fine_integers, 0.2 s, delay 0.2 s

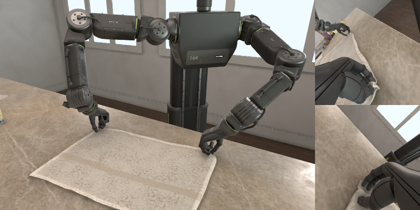R 166 -489 928, 0 0 -100, -80 60 0, 18, tips 12 23 105, 20 54 105, 6 54 105, -8 34 56, -18 33 51. L 435 -105 926, 0 0 -100, 59 81 0, 0, tips 13 -35 101, 22 -47 103, 4 -47 103, -8 -34 51, -17 -34 47. Camera 1087 -430 1404, -90 19 -39, 21 98 -1
16612,-48914,92819,-14089,28077,-12,1830,1249,2324,10454,1989,5428,10542,557,5401,10486,-841,3386,5601,-1809,3273,5054,43489,-10455,92612,-9801,-29845,71,0,1275,-3516,10140,2180,-4714,10338,426,-4697,10279,-804,-3437,5124,-1747,-3373,4656

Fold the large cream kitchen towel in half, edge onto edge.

16636,-48875,92633,-14094,28073,-25,455,1241,2949,10457,1993,4606,10545,558,4736,10578,-856,3413,5526,-1773,3344,5011,43104,-10996,92394,-9793,-29846,37,0,1875,-6716,7940,1629,-2800,9481,346,-2988,9296,-799,-3431,4822,-1772,-3358,4351
